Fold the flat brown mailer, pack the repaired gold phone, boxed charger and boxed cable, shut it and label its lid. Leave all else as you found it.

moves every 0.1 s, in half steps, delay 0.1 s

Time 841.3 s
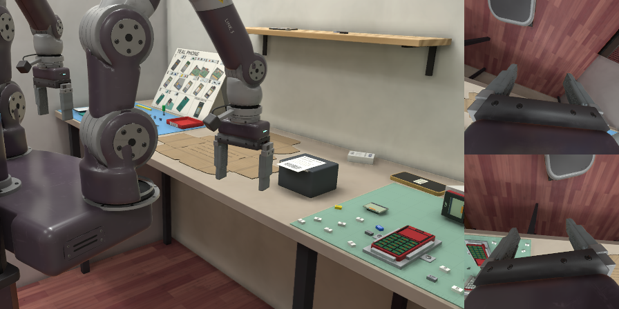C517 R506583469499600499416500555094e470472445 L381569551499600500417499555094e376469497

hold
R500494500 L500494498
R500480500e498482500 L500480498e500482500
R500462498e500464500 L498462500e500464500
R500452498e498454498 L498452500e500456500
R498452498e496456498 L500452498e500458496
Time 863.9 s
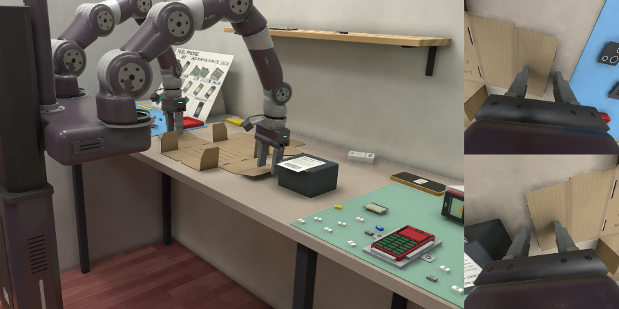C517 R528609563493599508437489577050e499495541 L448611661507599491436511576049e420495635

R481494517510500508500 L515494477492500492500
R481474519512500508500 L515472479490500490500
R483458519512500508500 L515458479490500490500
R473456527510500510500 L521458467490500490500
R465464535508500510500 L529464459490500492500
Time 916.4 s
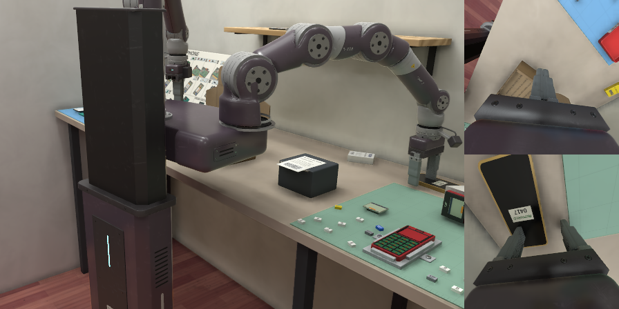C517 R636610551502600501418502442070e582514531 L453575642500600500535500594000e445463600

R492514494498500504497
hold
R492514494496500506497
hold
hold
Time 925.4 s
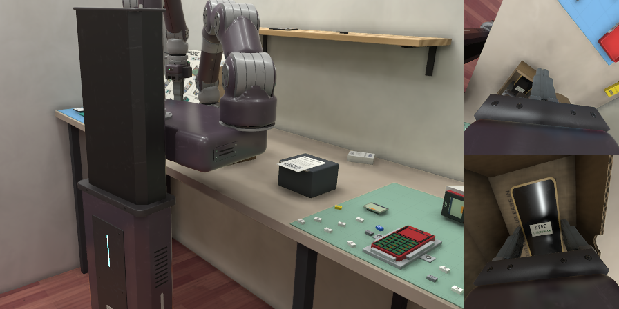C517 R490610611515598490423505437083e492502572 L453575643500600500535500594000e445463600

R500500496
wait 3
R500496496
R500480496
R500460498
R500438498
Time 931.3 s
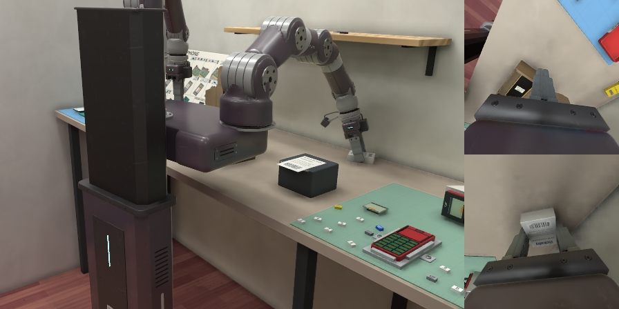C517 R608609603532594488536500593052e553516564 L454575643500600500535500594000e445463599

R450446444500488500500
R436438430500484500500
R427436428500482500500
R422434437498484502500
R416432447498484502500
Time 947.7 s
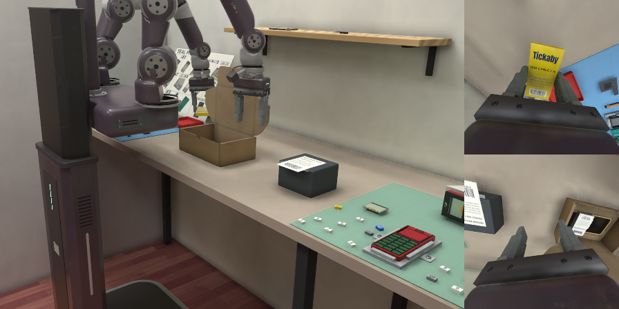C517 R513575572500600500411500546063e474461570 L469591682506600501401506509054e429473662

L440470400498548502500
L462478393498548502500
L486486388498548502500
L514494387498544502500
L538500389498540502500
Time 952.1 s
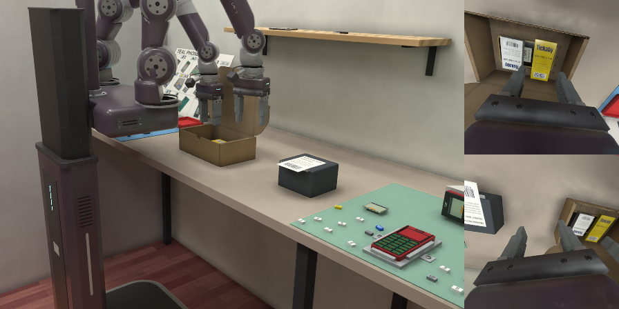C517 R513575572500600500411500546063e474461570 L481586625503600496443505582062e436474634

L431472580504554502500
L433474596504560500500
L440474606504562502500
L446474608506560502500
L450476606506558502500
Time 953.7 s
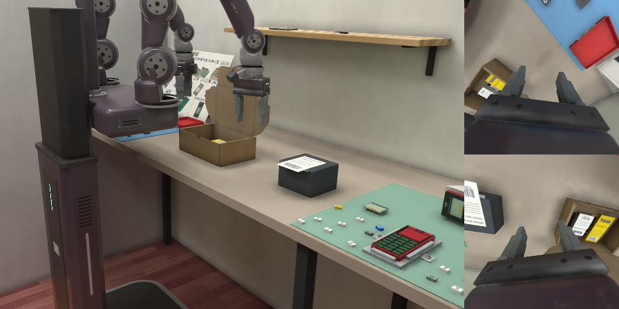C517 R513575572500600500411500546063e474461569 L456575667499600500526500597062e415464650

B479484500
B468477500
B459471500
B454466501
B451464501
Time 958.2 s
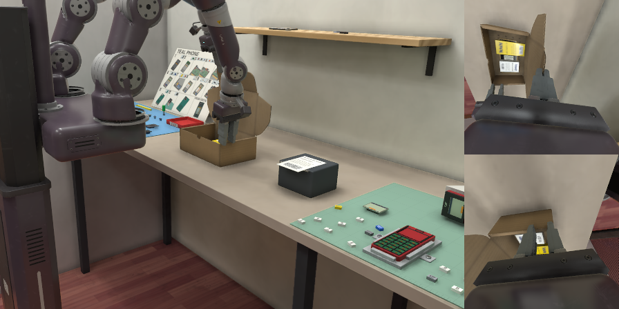C517 R497593581492598521423507437024e473478547 L491547635528593523572464559001e413466601

L502514508531498465500
L506516508527500469500
R498510498 L506512504515500481500
L502506500
hold
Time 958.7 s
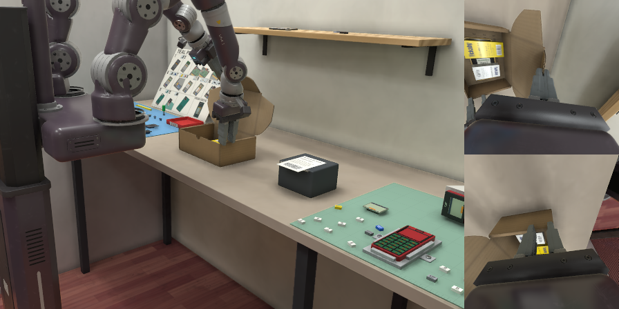C517 R497593581492597521423507437024e473478547 L492550636550576540559436548001e407467598

hold
L492514494502500500506
L482524487504498498500
L475534483
L473544481
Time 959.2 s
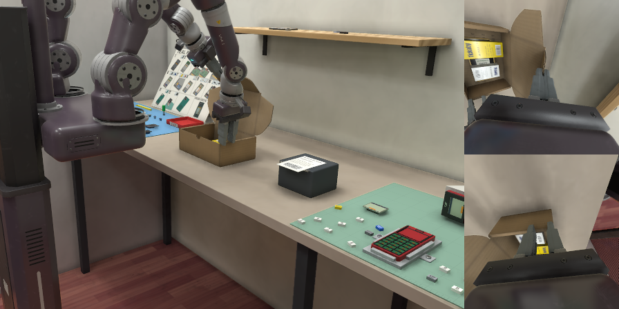C517 R497593581492597521423507437024e474478547 L490550634553573543557432546002e403469596

L479550485494500508506
L484552491492500510506
L486556490488500514506
L486556490485500521513
L486558492479500529500
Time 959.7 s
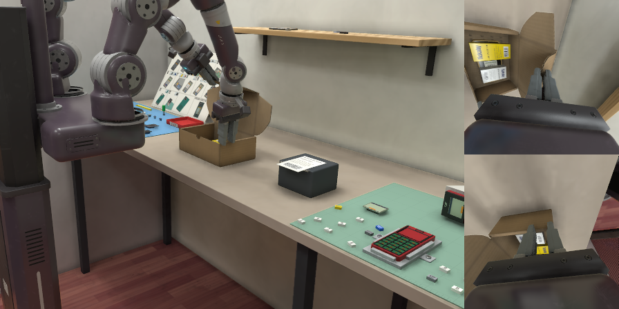C517 R497593581493597521423508437024e473478547 L485558630551575541559434547020e404471595

L492544496477498531500
L496540500477498531500
L502536504477500529500
L506530506479500525500
L508524506481500523500
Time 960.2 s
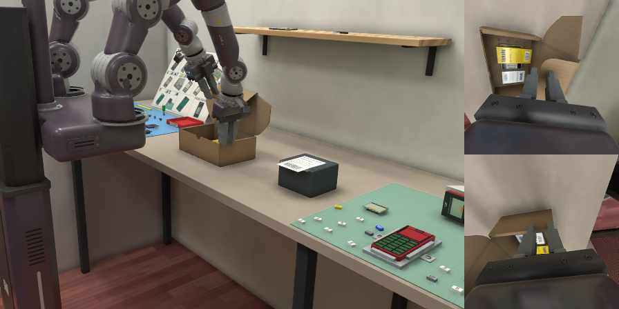C517 R497593581492597521423507437024e473478547 L485568630531592525571460558020e417469601

L508518506486500514500
L506510504
L490490492496500506500
L475470481494500508500
L473456479494500506500
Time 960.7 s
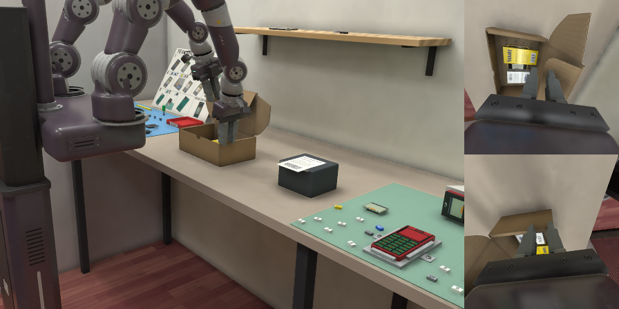C517 R497593581492597521423507437024e473478547 L484568630522596518574472561020e418470602

R498506498 L479450483496500506500
R500492498 L492444492494500506500
R504476498498500500510 L498442504494502508510
R530462489494500498500 L479462537494502508500
R557456476490500496500 L456488570492500508504
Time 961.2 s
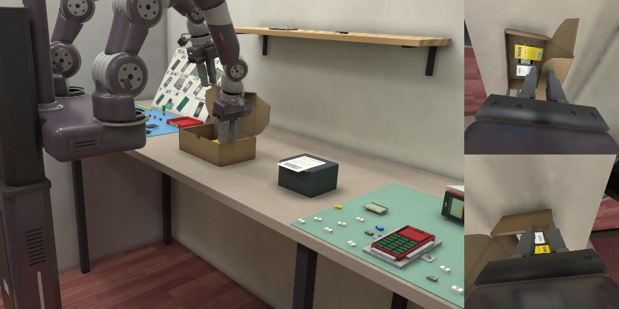C517 R498590581492598519423506437034e473476546 L481554629516598513576479561030e412465602

R577454469486500496500 L449506590492500506500
R587452469484500495500 L455518598492500506500
R590456485488502494500 L471534599494500502500
R588460507492502496500 L485548595494500500500
R579470531498500496500 L495562576490500500500
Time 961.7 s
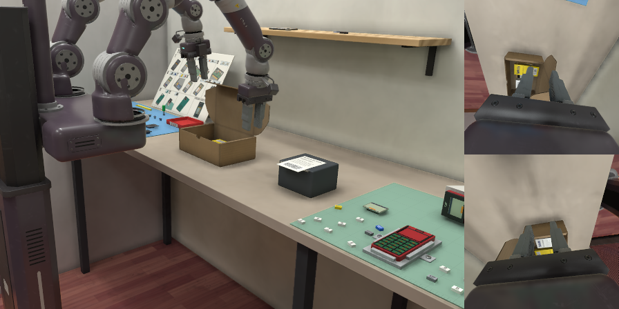C517 R520578576495599509422502437034e479476544 L471559654512599506577487563034e414471617

R564480546504500496500 L500570554488502500500
R543488539506500496500 L503562526488502500500
R525490525 L502544504490500502500
R510494510504500498500 L500522494
hold
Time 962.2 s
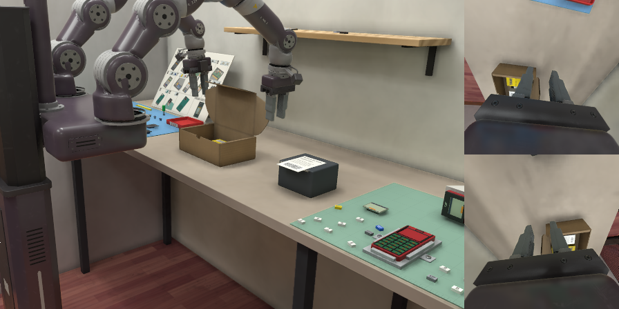C517 R534574585497599511423504437034e484482547 L471574663510599495577495563034e420480627

hold
hold
L500500500
hold
R498498500 L500500498
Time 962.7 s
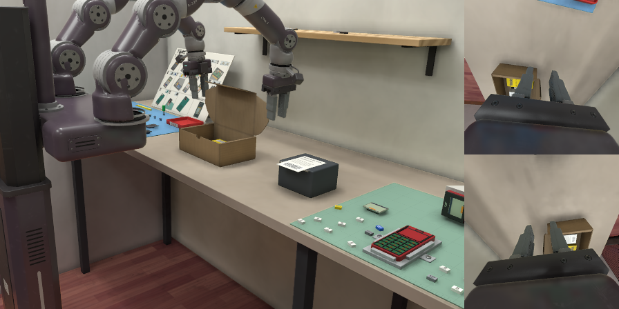C517 R534574584498599512422505437034e484482547 L471575663510599495577495563034e420481627

R496498500
hold
hold
hold
R491500518506498506500 L514500488494500494500
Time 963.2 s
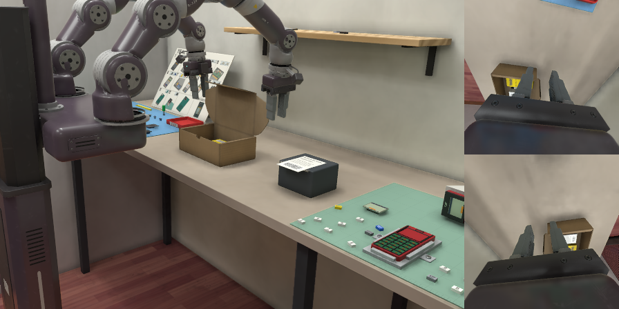C517 R534574585498599512422505437034e484481547 L471575663510599495577495563034e420481627

R481502539510498510500 L529500475488500490500
R475502541510500510500 L531500469490500490500
R473500531508500508490 L523500469492502492490
R483498517 L511498480
hold
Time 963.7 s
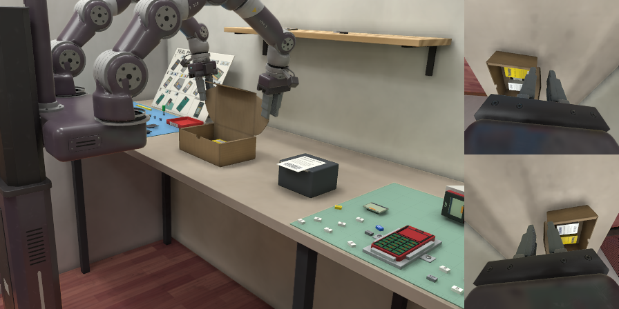C517 R529574593491598519423505437024e484483550 L478575656517598487578495563024e422482626

R498498498502500500500
R498498498502502500476 L498498498500496500476
R490498492502518500500 L492498492498482498500
R482498487502536502500 L484498487498466498500
R473498485500552504500 L477500477496446500500
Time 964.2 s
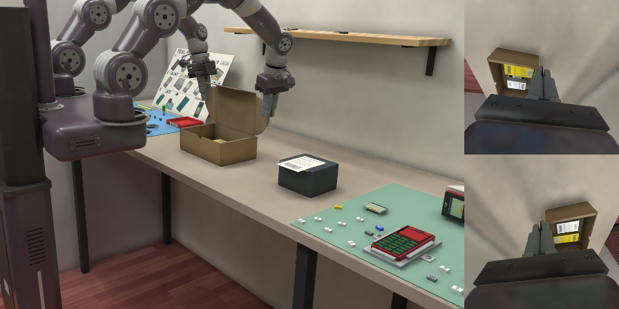C517 R527574592493598521415505448006e482481548 L477575655519598489568495573006e420480625

R465498483500566504500 L475500471494432500500
R460498487502578504500 L477500463496422500500
R454498492502586504500 L480500457496414500500
R452498500502588504500 L486500454496412500500
R452498506502586504500 L494500454496414500500
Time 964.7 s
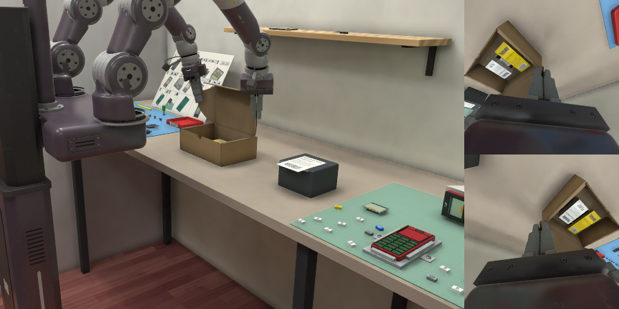C517 R517575589507597522402503520006e472472545 L472575645524597503500497600006e415472615

R456498514502582504500 L502502456496418500500
R461498519504570502512 L507502458496430500512
R469498519502532500500 L509500466498468500500
R477496517500490500518 L511498474500510500513
R486496510496452500500 L505498484500548502500
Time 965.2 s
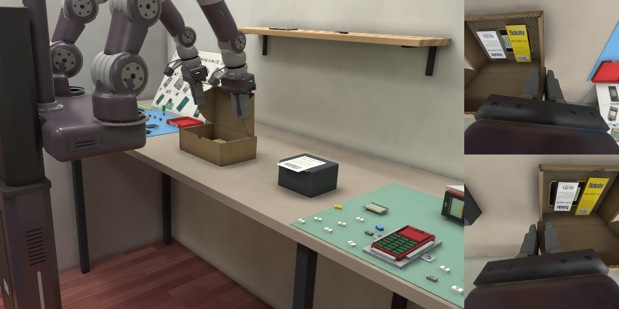C517 R508575593515597519419501558030e465470548 L474575636521597511459499591030e416470608

R494496502494426500512 L500498494500574506512
R500496496490414504500 L496498500498586510500
R502498492486410504500 L494498504498592512500
R510498492484406503500 L494498512500596514500
R516500491484402501500 L495498518503596516500
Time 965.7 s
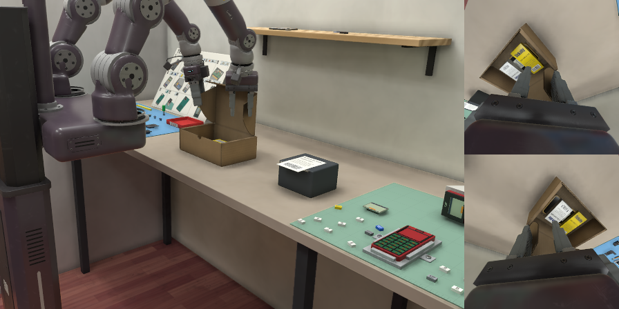C517 R509574592498599514401501483042e470473549 L473575637514599496536499593042e418473613

R516500495484404495500 L499498516508594514500
R510500500486414490500 L504498512512588512500
R500500506492446492500 L506500500508554506500
R492500510 L508500492504520502500
R492498506500496498500
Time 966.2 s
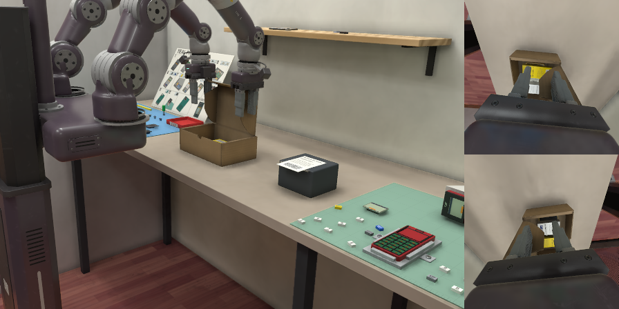C517 R511574593497600503428500430042e472476553 L474575639502600497583500556042e423476614

R496498502
hold
hold
R496498504 L502498496
R494498504 L502498494
R494498504 L502498494
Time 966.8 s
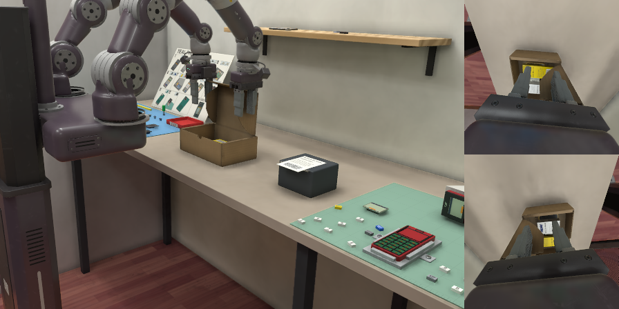C517 R510574593497600503428500431042e472476553 L474575638502600497583500556042e423476614

L502498494
hold
hold
R492502500498498498495 L498502492502502500495
R488504496498498498492 L494506488502502500491
R480510489500498498500 L483510481
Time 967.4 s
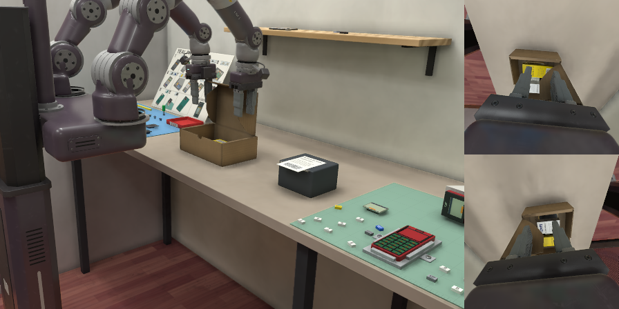C517 R510574593497600504428501431042e471475552 L474575638504600497582499557033e422476614

R473514485500498496500 L477514477504502500496
R469516481500498496500 L475518475506502500500
R467518481500498496491 L475518477506502500496
R469518483498498494500 L475520477504502500500
R471518483498498494496 L475518477504502500496
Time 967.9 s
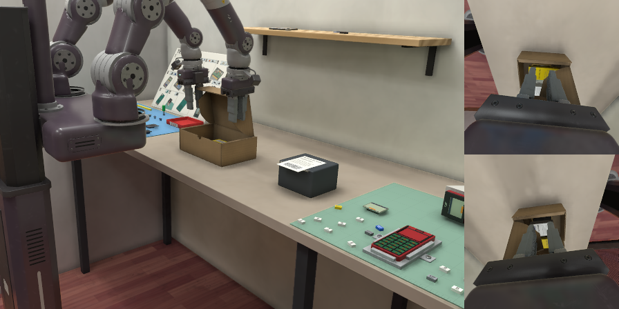C517 R503579588500600507427505431025e468473550 L468579632506600499582495557025e419473611

R471520483500498496500 L475520477504502500500
R471522483500498496496 L477522479504502498496
R473526483500498494500 L477526479504500498500
R473528485500498494496 L479528481504500500496
R476532487 L479532483
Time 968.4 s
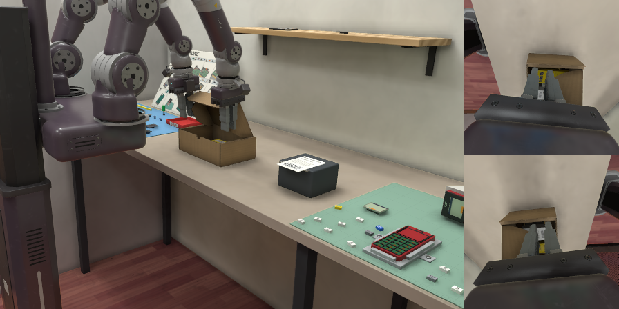C517 R497585583503600509428509431013e466472548 L462586627509600501582492557013e418473609

R476534487 L481534483
R480530489 L485532484
R486524490 L488526488
R498512488 L490516496
R507502484 L492508502
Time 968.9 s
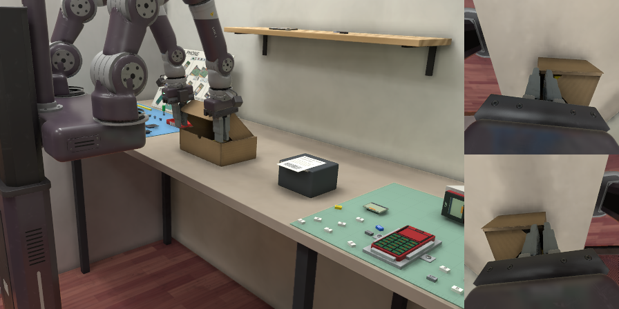C517 R494592580504600509428509431013e467475550 L458592624510600502582491556013e420475609

R508502488 L492504506
R504508494 L490500506
R500514498 L486492510
R496516498 L489478516502498502500
R496510498 L505452526502490504500
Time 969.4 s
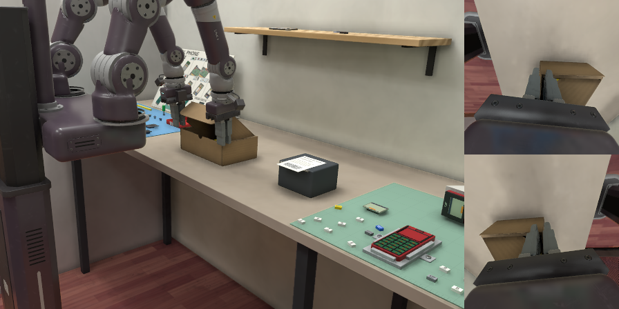C517 R495593578504600509429509431013e468476550 L456590627508600502582492556013e418474609

L521430531502482504540
L525432523502486504540
L518446511502496502540
L510468504500500500520
L504488500500500500500
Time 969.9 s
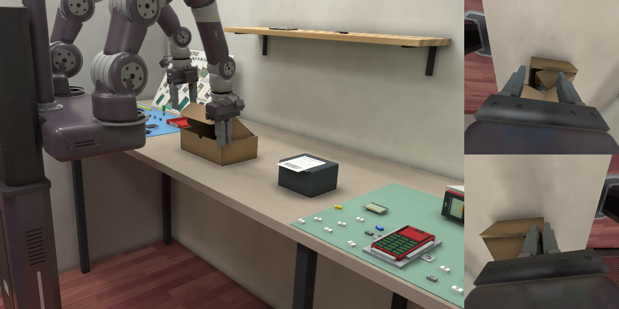C517 R495594578504600509429509431013e468476550 L461576632506600504577493563072e413469608

hold
hold
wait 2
L508492494
L519488483
L537490459500498500500
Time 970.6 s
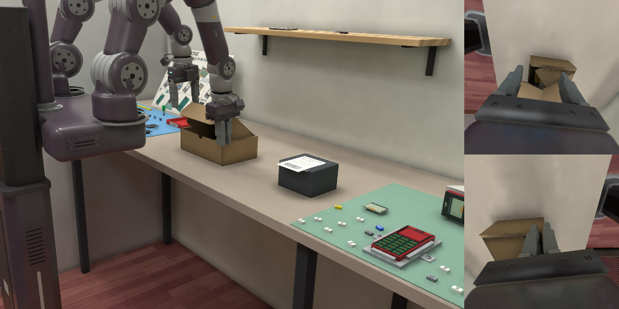C517 R495594578504600509429509431013e468476550 L462575631505600504577493563072e414469607

L550498436
L556506430
L550514436
L535522461
L519528485
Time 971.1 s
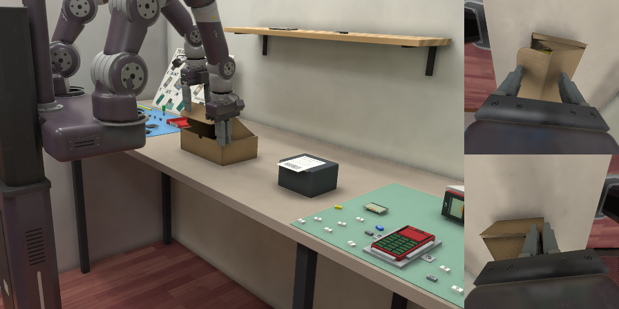C517 R495594578505600509429509431013e468476550 L476577616505600505577493564072e423473600

L514526504
L514522510
L516524513
L516524513
L512522512
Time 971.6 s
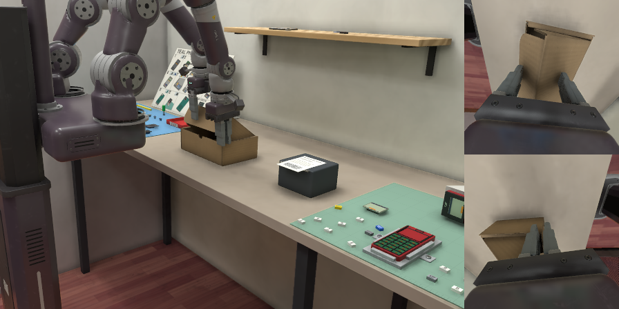C517 R495594578505600509429509431013e468476550 L480583617505600504577493564072e428479602

L508520508
L502518502
L496518496
L490520492
L488520492
